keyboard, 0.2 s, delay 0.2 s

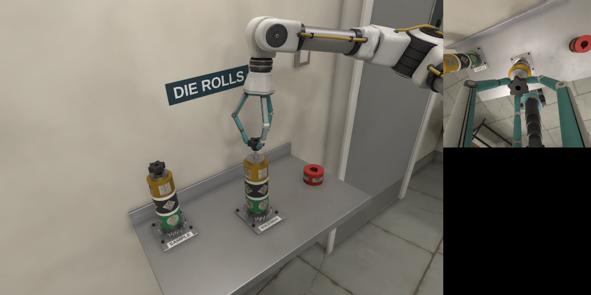R 64 356 667, -11 99 -6, 96 9 -28, 40, tips 0 -23 198, 24 15 199, -24 15 199. Base. Camera 1444, -5 48 88, 100 10 0

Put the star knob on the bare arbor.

> a1 f5 l1 x15
